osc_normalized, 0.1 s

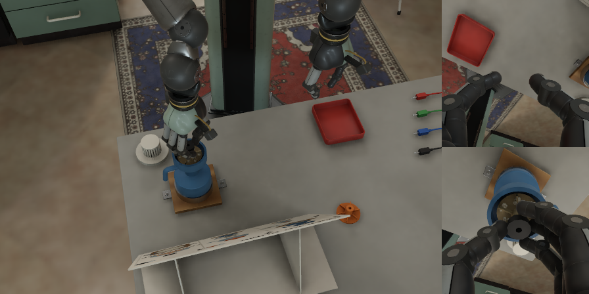R 611 -36 194, 1 -1 -100, 78 -63 1, 21, tips 0 -17 145, 23 10 145, 0 22 148, -23 10 145. L 486 252 278, 0 0 -100, 71 -70 0, 30, tips 0 25 145, 23 -102 129, 0 -23 147, -23 -102 129. Base. Camera 1291 155 1135, -58 -10 -81, -13 99 -3

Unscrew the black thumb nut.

[0.002, -0.002, -0.001, 0.000, 0.000, 0.000, 0.64, 0.000, 0.000, 0.000, 0.000, 0.008, 0.000, 0.000, 0.000, 0.000, 0.000, 0.000, 0.000, 0.000, 0.000, 0.000, 0.000, 0.000, 0.000, 0.51, 0.000, 0.000, 0.000, 0.000, 0.000, 0.000, 0.000, 0.000, 0.000, 0.000, 0.000, 0.000, 0.000, 0.000, 0.000]
